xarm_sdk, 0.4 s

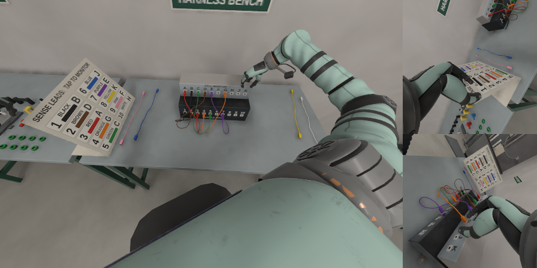R 441 -449 244, 18 -9 -98, 42 91 0, 15, tips 13 20 104, 12 59 105, 6 36 62. L 500 328 352, 17 18 -97, -72 70 0, 15, tips 13 -20 104, 13 -59 105, 5 -36 62. Base. Head -26 55. Camera 72 -29 627, 49 -26 -83, -44 -90 2
right.set_servo_cartesian([441.4, -449.5, 244.2, -179.8, 11.7, 155.1])
right.set_gripper_position(159)
right.move_thumb(12.8, 20.0, 104.3)
right.move_index(12.4, 58.8, 105.4)
right.move_middle(5.7, 36.4, 61.7)
left.set_servo_cartesian([499.5, 327.7, 351.8, -179.9, 14.3, -134.2])
left.set_gripper_position(158)
left.move_thumb(13.4, -19.8, 103.9)
left.move_index(12.8, -58.6, 105.2)
left.move_middle(5.3, -36.0, 62.3)
base.move(0.0, 0.0, 0.0)
head.move(-26.2, 55.0)

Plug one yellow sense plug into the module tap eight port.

right.set_servo_cartesian([440.5, -451.6, 243.6, -179.9, 11.7, 155.1])
right.set_gripper_position(157)
right.move_thumb(12.6, 20.1, 104.3)
right.move_index(12.7, 59.2, 104.6)
right.move_middle(5.6, 36.1, 61.9)
left.set_servo_cartesian([498.7, 325.4, 352.9, -180.0, 14.5, -134.2])
left.set_gripper_position(160)
left.move_thumb(12.9, -19.2, 104.6)
left.move_index(13.3, -58.2, 105.4)
left.move_middle(5.3, -36.6, 62.1)
base.move(-62.4, -104.4, 5.6)
